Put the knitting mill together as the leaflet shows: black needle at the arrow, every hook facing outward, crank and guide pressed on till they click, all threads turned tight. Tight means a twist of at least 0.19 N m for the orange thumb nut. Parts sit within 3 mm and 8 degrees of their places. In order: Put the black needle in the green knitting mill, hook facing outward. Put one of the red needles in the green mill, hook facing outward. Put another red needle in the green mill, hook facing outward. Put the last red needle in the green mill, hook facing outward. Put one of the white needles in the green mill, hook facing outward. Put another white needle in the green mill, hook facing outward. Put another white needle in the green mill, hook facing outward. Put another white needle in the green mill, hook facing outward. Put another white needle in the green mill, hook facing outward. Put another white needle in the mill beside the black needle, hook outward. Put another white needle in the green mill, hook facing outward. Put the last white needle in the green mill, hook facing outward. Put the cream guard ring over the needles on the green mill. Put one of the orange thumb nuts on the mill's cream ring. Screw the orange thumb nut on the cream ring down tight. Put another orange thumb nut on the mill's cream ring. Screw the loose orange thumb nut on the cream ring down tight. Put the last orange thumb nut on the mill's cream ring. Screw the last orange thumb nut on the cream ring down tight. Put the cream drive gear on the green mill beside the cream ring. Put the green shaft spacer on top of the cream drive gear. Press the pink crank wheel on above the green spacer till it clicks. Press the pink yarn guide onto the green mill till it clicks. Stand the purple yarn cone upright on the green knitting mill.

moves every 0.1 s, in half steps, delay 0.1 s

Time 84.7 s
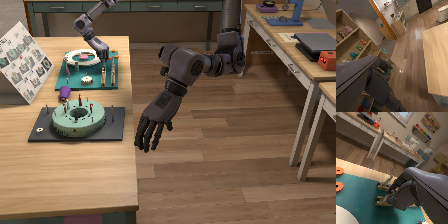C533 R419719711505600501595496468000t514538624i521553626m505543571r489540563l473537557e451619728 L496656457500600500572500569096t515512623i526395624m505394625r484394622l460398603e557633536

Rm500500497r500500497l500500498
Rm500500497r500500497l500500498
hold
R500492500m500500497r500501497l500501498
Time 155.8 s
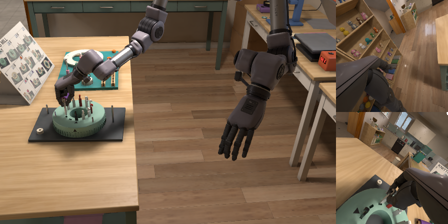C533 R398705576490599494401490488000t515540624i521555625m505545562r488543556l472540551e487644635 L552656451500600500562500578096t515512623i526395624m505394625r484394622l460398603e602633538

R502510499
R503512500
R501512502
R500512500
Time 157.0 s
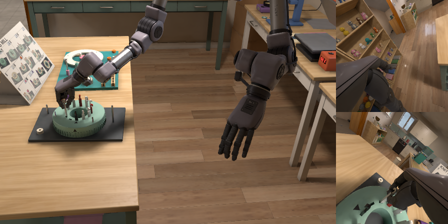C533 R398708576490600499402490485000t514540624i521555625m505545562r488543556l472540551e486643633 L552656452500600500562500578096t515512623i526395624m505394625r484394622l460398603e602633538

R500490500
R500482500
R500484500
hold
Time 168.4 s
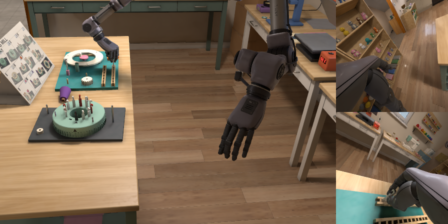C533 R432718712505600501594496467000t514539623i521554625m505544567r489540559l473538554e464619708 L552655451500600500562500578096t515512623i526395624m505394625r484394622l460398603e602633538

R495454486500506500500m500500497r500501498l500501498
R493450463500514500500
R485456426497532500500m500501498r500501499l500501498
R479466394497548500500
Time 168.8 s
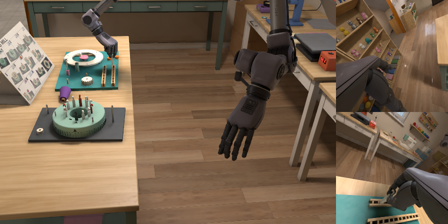C533 R430709707505600502592496461000t514539624i521554625m505544564r488542557l473539552e463609716 L552656452500600500562500578096t515512623i526395624m505394625r484394622l460398603e602633538

R476474376497556500500
R475476375497556500500
R474474373497556500500
R474474373497556500500
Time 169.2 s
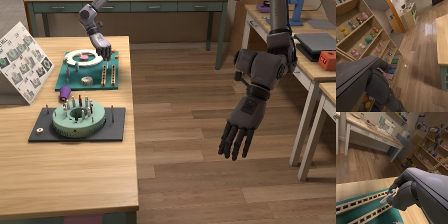C533 R426704682505600499570496429000t514539624i521554625m505545563r488542556l472539551e459603718 L552656451500600500562500578096t515512623i526395624m505394625r484394622l460398603e602633538

R475476375497556500500
R474476373497556500500
R474476377498554501500
R475478385498550501500
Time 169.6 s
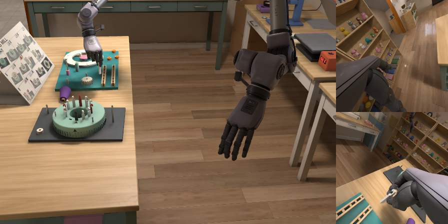C533 R421699657505600497538495408000t514539624i521554625m505545563r488542556l472539551e458602717 L552655451500600500562500578096t515512623i526395624m505394625r484394622l460398603e602633538

R477480391497548502500
R478480392497548502500
R479480397497546502500
R476480393497546502500
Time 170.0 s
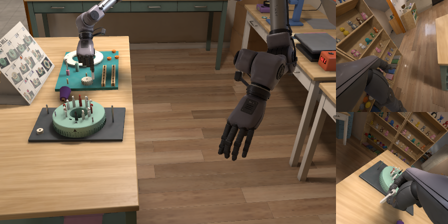C533 R416694634504600495505495400000t514539624i521554625m505545563r488542556l472539551e462612714 L552656452500600500562500578096t515512623i526395624m505394625r484394622l460398603e602633538

R474478387500548503500
R475476382500552503500
R476476379500554503500
R473476376500556503500
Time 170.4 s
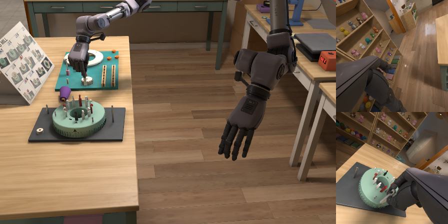C533 R411690612501600494471494404000t514539624i521554625m505545563r488542556l472539551e471631699 L552656452500600500562500578096t515512623i526395624m505394625r484394622l460398603e602633538

R472474371500556503500
R474476370500556503500t504510497i499489496r500501499l500501500
R475480372500558503500
R477492385502554503500
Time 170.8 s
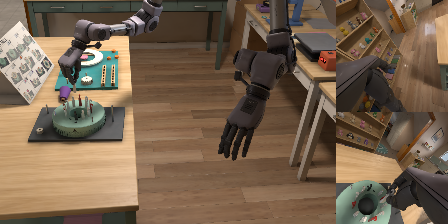C533 R406685586499600493437494423000t515539624i521554625m505545563r488543556l472540551e480645667 L552655451500600500562500578096t515512623i526395624m505394625r484394622l460398603e602633538

R486526413502538503500
R494560448501518502500
R497584480501506502500
R498582491
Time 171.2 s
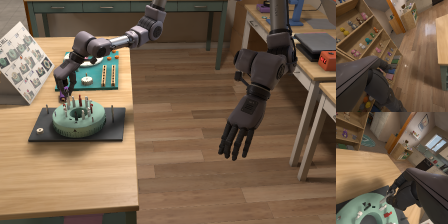C533 R403693571497600494421494439000t515538624i521553625m505545563r488543555l472540551e485645642 L552656452500600500562500578096t515512623i526395624m505394625r484394622l460398603e602633538

R500566497
R502546499
R500522497
hold
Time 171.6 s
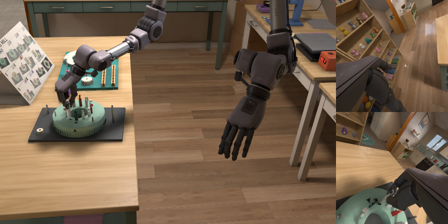C533 R403705571496600495421494439000t515538624i521553625m505545563r488543555l472540551e485645639 L552656451500600500562500578096t515512623i526395624m505394625r484394622l460398603e602633538

hold
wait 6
R498502501499500498500
R496504505495498496500
R495508506495498496500
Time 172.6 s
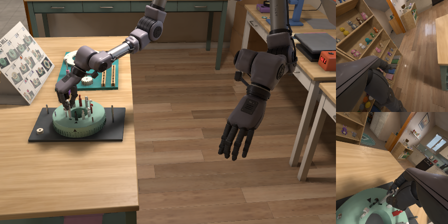C533 R403705570496600494421494439000t515538624i521553625m505545563r488543555l472540551e485644639 L552655451500600500562500578096t515512623i526395624m505394625r484394622l460398603e602633538

R498510504498500497500
R500512500
R499510498
R500512500
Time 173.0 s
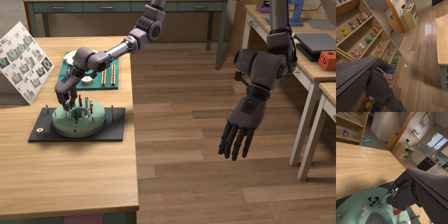C533 R402707571499600492421494439000t515538624i521553625m505545563r488543555l472540551e484644640 L552655451500600500562500578096t515512623i526395624m505394625r484394622l460398603e602633538

R500510500
R500512500
R500512500
R500510500
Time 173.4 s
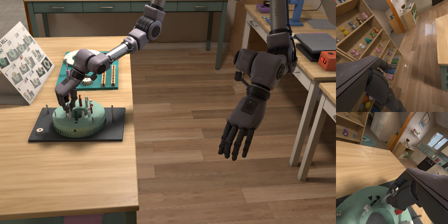C533 R402709571499600492421494439000t515538624i521553625m505545563r488543555l472540551e483644639 L552656451500600500562500578096t515512623i526395624m505394625r484394622l460398603e602633538

R500510500
R500512500
R502512499
R500510500
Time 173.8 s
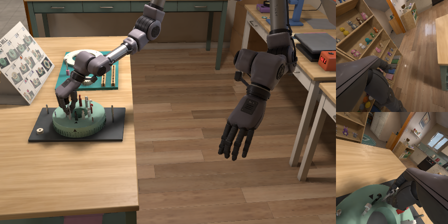C533 R402712571499600492421494439000t515538624i521553625m505545563r488543555l472540551e483644638 L552656451500600500562500578096t515512623i526395624m505394625r484394622l460398603e602633538

R500510500
R500510500
R500512500
R500510500
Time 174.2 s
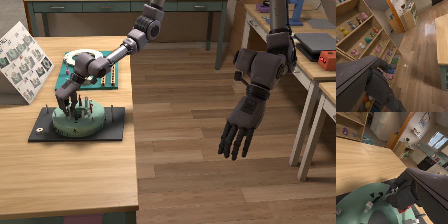C533 R402714571499600492421494439000t515538624i521553625m505545563r488543555l472540551e483643638 L552656451500600500562500578096t515512623i526395624m505394625r484394622l460398603e602633538

hold
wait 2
Rt501505498i499495498
Rt500501500i500499500
Rt500499500i500501500
